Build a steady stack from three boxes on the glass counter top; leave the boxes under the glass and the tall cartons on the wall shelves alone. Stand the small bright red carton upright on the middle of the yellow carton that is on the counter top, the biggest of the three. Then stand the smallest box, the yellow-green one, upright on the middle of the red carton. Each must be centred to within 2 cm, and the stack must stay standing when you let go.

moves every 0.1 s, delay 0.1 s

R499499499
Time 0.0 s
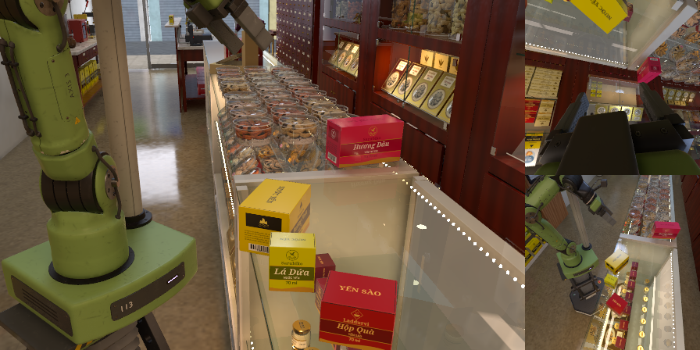C521 R496523467563573526447516583094e423499411

R500502496498498500500
R502506491496495500500
R505512483492492499500
R507516477489489499500
R508518475487487499500
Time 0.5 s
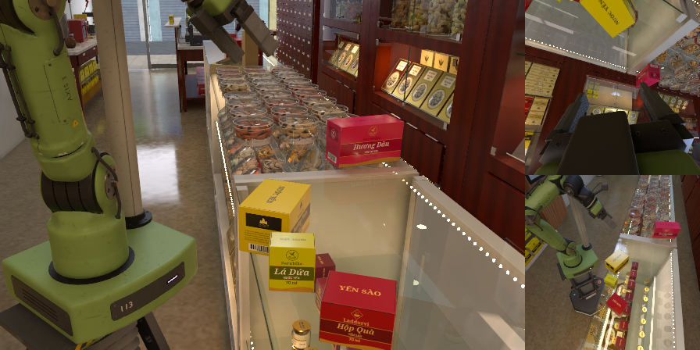C521 R498527462561575525440524576094e423500408

R508518476487486500500
R508517477487485500500
R507516477487486499500
R507516477486486499500
R506516478486486499500
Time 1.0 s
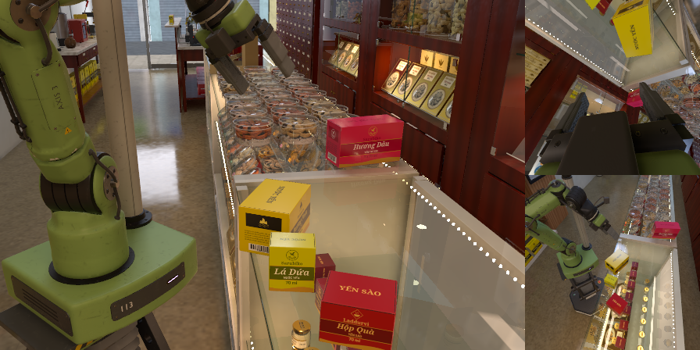C521 R503538449556580521422541548094e422502403

R506515479487486499500e502502497
R507515479487486499500e503501497
R507515479487486500500e502500500
R506515479486486499500e501499502
R506514480486486499500
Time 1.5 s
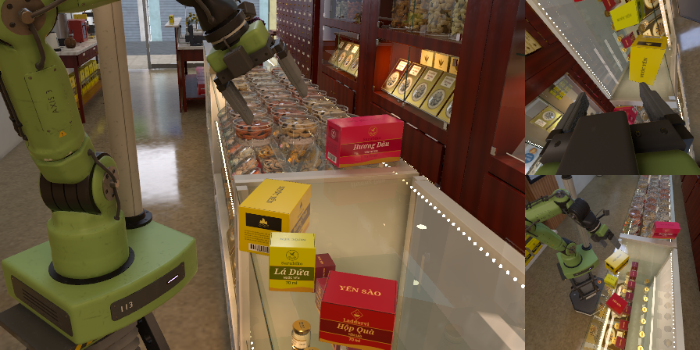C521 R507546438552584515415550515094e423503402

R506514480487487499500
R506514481487487499500
R506515480486486499500
R506514480486486499500
R506514480487486499500
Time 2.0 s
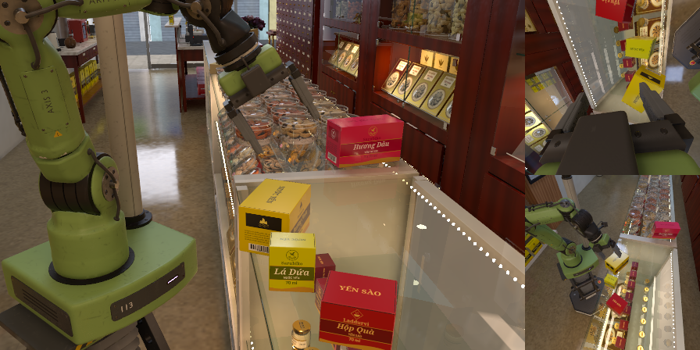C521 R511555428550586507416551481094e423502404

R506514481487486499500
R507514481487486499500
R507515481486486499500e506500500
R506515480486486499500
R506515480487486499500
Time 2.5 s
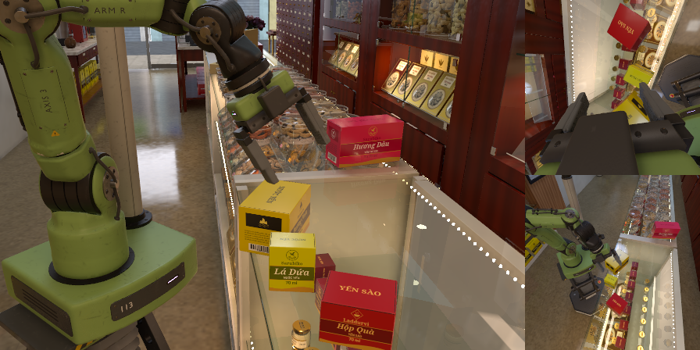C521 R515563418551586499426543449094e426502405

R506515481487487499500
R507515481486487499500
R507515481486486499500
R507516480486486499500
R507517479487486499500
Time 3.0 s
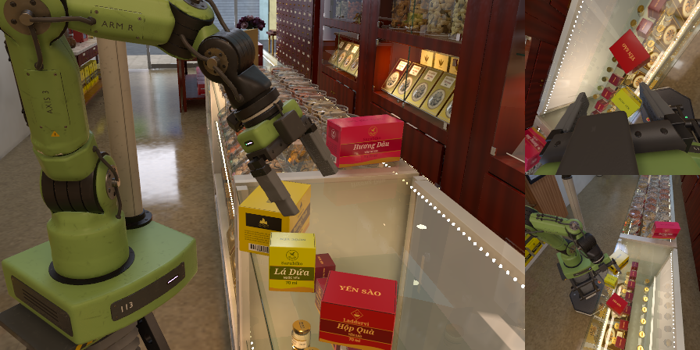C521 R520572408553584491443528423094e429502404

R507518479487486499500
R508518479487486499500
R508519478486487499500
R508520478487487499500
R506518481488488499500
